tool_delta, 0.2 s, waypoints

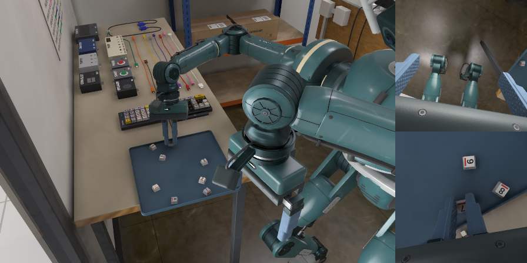R -107 636 725, -1 94 -35, -100 1 3, 14. L 82 418 313, 0 100 0, -53 0 85, 110. Base. Camera 1465, -2 64 77, 100 4 0

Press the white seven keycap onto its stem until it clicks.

R499497478504500490496 L500500500 B500500500
